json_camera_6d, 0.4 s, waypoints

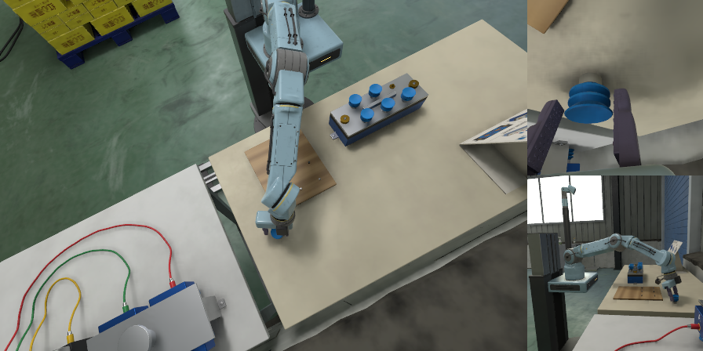R 64 173 796, 12 65 75, 99 2 -17, 52. Base. Camera 837, -15 -37 -92
{"arm": {"position": [0.064, 0.173, 0.796], "rotation": [0.121, -0.764, 0.634, 0.985, 0.016, -0.169], "gripper": 0.052}, "base": [0.000, 0.000, 0.000]}

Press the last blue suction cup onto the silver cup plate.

{"arm": {"position": [0.057, 0.175, 0.802], "rotation": [0.121, -0.763, 0.635, 0.985, 0.015, -0.170], "gripper": 0.039}, "base": [0.000, 0.000, 0.000]}
